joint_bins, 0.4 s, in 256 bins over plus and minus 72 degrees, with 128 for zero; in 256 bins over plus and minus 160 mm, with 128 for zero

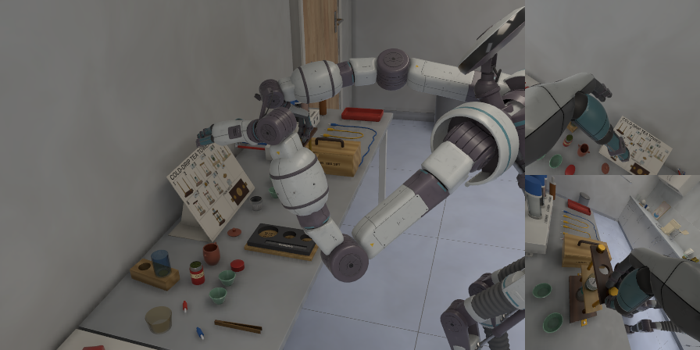R joints 132 -18 -115 41 103 -115 151, 798 182 276, 0 0 -100, -18 -98 1, 18, tips 21 38 153, 33 74 154, 9 79 155. L joints 55 48 42 112 50 -94 67, 618 671 518, 75 -44 -49, -50 -86 -1, 119, tips 21 14 152, 30 -130 154, 6 -130 154. Torso joints 415. Base. Camera -613 1602 1189, 67 -58 -47, -68 -72 -8

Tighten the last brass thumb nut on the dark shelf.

125 143 148 161 91 136 98 44 127 120 130 129 131 128 128 134 130 128 128 128 128 128 128 128 255 128 128 128 128 128 128 128 128 128 128 128 128 128
